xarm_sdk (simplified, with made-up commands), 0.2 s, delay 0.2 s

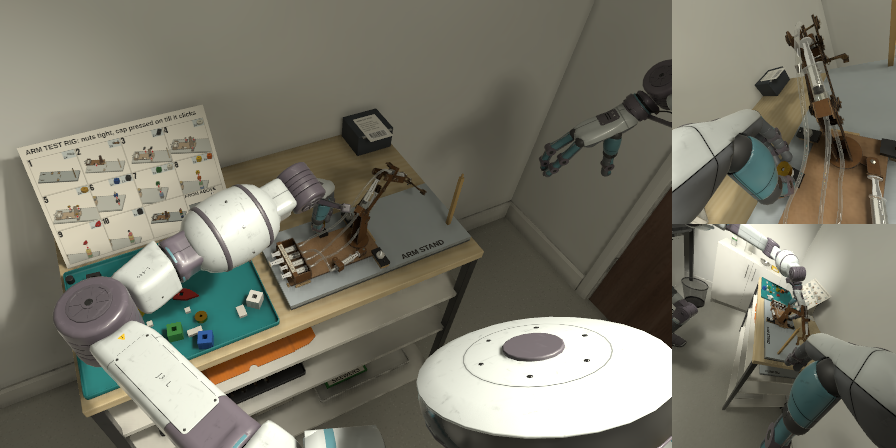R 805 -450 222, 0 1 -100, 9 100 1, 119, tips 21 -14 152, 30 130 154, 6 130 155. L 819 162 62, 0 0 -100, -96 29 0, 22, tips 22 -35 153, 33 -78 154, 9 -78 155. Base. Camera -36 240 1015, 66 -9 -75, -10 -99 4
right.set_servo_cartesian([804.7, -450.2, 221.6, 179.6, 0.0, 174.9])
right.set_gripper_position(850)
right.move_thumb(21.3, -13.6, 151.9)
right.move_index(29.9, 129.6, 153.6)
right.move_middle(5.8, 130.3, 154.5)
left.set_servo_cartesian([819.3, 161.7, 62.0, 179.8, 0.0, -106.7])
left.set_gripper_position(160)
left.move_thumb(21.8, -35.1, 153.1)
left.move_index(33.5, -78.0, 154.3)
left.move_middle(9.0, -77.6, 154.5)
base.move(0.0, 0.0, 0.0)

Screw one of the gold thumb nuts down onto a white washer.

right.set_servo_cartesian([804.6, -449.3, 222.2, 179.6, 0.1, 174.9])
right.move_thumb(21.2, -13.5, 151.9)
right.move_index(30.0, 129.5, 153.6)
right.move_middle(5.7, 130.2, 154.5)
left.set_servo_cartesian([819.6, 162.2, 62.4, 180.1, 0.0, -139.9])
left.set_gripper_position(25)
left.move_thumb(22.9, -51.1, 149.2)
left.move_index(32.5, -70.2, 152.5)
left.move_middle(8.6, -70.1, 151.7)
base.move(-0.1, 0.1, 0.0)
